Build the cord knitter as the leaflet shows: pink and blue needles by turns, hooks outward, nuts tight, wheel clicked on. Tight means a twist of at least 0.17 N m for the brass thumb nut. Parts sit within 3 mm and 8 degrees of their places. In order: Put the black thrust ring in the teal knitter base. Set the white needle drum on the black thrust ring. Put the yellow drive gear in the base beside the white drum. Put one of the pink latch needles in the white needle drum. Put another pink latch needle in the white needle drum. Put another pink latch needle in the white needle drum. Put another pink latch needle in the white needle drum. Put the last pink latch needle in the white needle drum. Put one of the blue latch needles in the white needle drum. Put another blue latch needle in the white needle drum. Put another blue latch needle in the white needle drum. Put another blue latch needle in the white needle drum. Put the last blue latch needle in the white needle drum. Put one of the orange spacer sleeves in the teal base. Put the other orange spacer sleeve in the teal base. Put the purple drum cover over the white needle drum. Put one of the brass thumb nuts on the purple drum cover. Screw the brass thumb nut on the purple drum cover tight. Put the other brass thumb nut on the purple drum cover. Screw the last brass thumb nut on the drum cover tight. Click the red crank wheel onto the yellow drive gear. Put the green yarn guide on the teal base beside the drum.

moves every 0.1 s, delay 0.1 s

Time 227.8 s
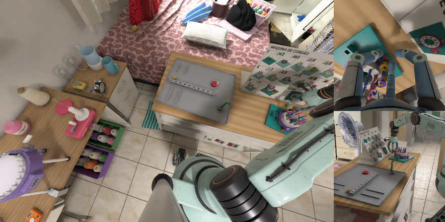C569 R692660323501600503600499500030t500476647i521512647m486515645e621574276

R500500492m490497502
R498500492m490497502
R497500491m491495502
R500500491m494493501
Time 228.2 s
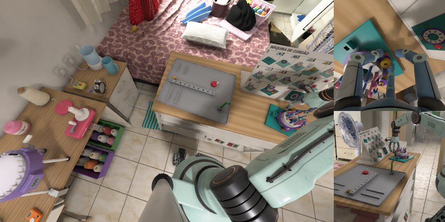C569 R693660320501600503600499500035t500476647i521512647m478518647e621572274

R505500493m497491499
R509500506m501495499
R507501518m502498499
R496501522m504502500
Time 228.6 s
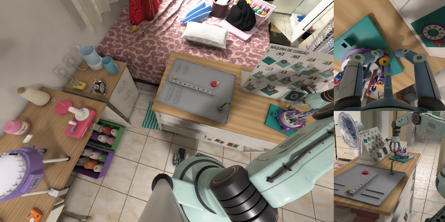C569 R695660320501600503600499500035t500476647i521512647m474509647e622574274

R486500518m504501499
R487499505m505500499
R494500493
R500500490m502495499
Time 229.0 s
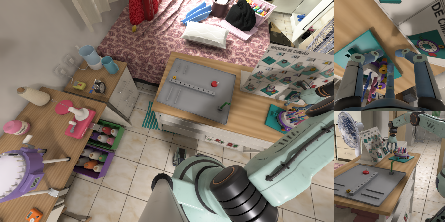C569 R691660325501600503600499500034t500476647i521512647m481517647e621576277

R503500492m498493500
R503500493m495493500
R503500492m493494501
R502500492m491494501
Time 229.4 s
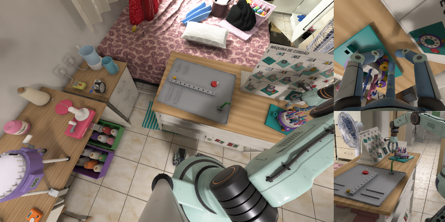C569 R692660323501600503600499500030t500476647i521512647m486515645e621574276

R500501491m491496501
R498501491m490496502
R497500491m490495502
R500500491m491493501
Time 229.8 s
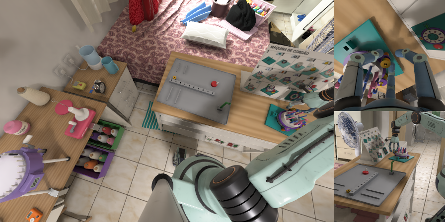C569 R693660320501600503600499500034t500476647i521512647m481517647e621572274

R504500493m494491500
R508500505m498494499
R509501517m503500500
R505501515m505503500
